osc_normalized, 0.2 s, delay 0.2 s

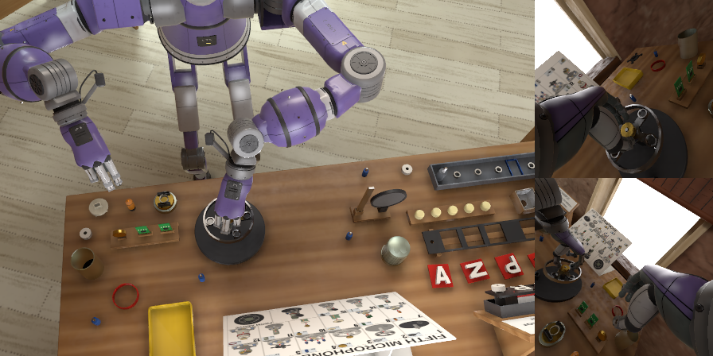R 468 -245 243, 20 7 -98, 92 33 21, 36, tips 15 21 124, 24 72 125, 6 72 125, -10 40 66. L 542 -7 105, 0 0 -100, -91 41 0, 32, tips 15 -23 124, 24 -70 125, 6 -71 125, -10 -40 66. Base. Camera 988 -13 1147, -45 10 -89, 16 99 3

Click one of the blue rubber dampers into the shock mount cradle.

[0.000, 0.000, 0.000, 0.000, 0.000, 0.000, 0.25, 0.000, 0.000, 0.000, 0.000, 0.000, 0.000, 0.000, 0.000, 0.000, 0.000, 0.000, 0.000, 0.211, -0.158, -0.032, -0.014, -0.027, 0.311, 0.31, 0.000, 0.000, 0.000, 0.000, 0.000, 0.000, 0.000, 0.000, 0.000, 0.000, 0.000, 0.000, 0.000, 0.000, 0.000]
